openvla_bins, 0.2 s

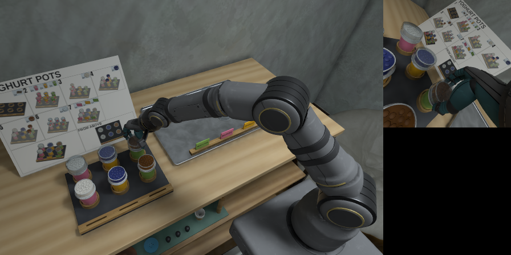R -186 45 824, -9 68 73, -81 -47 34, 51, tips 13 7 104, 19 70 105, 2 70 105. Base. Camera 738, 5 -68 -73

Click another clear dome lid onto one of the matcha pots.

128 128 128 128 128 128 114 128 117 131 128 135 129 127 133 130 128 128 128
